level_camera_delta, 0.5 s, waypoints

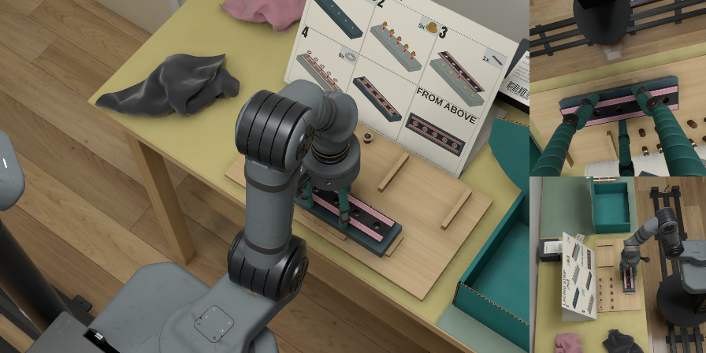R 6 1455 773, 1 100 1, -99 1 13, 73. Camera 2362, -7 86 50, 100 8 0

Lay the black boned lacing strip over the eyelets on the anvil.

R500506499500500500490
